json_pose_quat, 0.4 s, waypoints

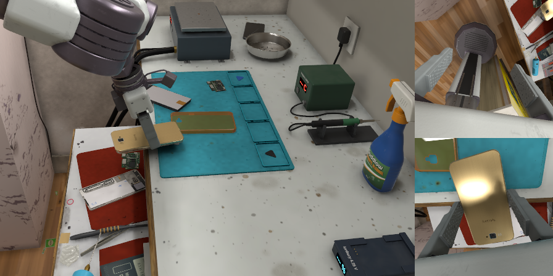R 508 -323 109, 21 -15 -97, -56 -83 0, 77. L 307 -33 447, 0 0 -100, 0 -100 0, 104. Camera -53 -856 676, 66 45 -60, 59 -81 5
{"right": {"position": [0.508, -0.323, 0.109], "rotation": [0.040, 0.948, -0.292, 0.124], "gripper": 0.077}, "left": {"position": [0.307, -0.033, 0.447], "rotation": [0.001, -1.000, 0.000, 0.001], "gripper": 0.104}}

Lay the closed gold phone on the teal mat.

{"right": {"position": [0.545, -0.418, 0.110], "rotation": [0.047, 0.925, -0.359, 0.113], "gripper": 0.071}, "left": {"position": [0.308, -0.032, 0.447], "rotation": [0.001, -1.000, 0.000, 0.002]}}
